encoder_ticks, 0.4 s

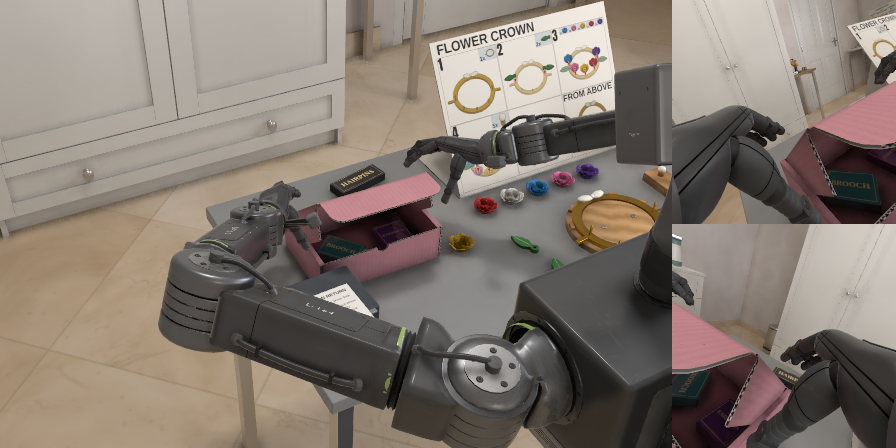R joints 98 43 -120 89 32 -4 95, 644 -111 127, 19 54 -82, 90 24 36, 81, tips 13 -10 103, 19 82 106, 4 90 105, -11 90 102, -23 88 86. L joints 101 45 -124 89 13 0 115, 644 139 130, 19 -54 -82, -90 23 -36, 81, tips 13 11 103, 18 -88 105, 3 -89 106, -11 -90 102, -24 -88 86. Torso joints 597. Base. Camera -352 608 1007, 68 -37 -63, -47 -88 1
3161,2536,684,3064,2414,2003,3133,81,13,-10,103,19,82,106,4,90,105,-11,90,102,-23,88,86,3193,2564,639,3062,2191,2043,3362,81,13,11,103,18,-88,105,3,-89,106,-11,-90,102,-24,-88,86,597,0,0,2048

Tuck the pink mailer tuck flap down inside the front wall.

3221,2520,621,3060,2462,2021,3160,80,12,-10,103,17,88,105,3,89,105,-10,90,102,-23,88,86,3251,2549,580,3062,2230,2051,3397,81,13,10,103,18,-89,105,4,-89,106,-11,-91,102,-23,-87,86,597,0,0,2048
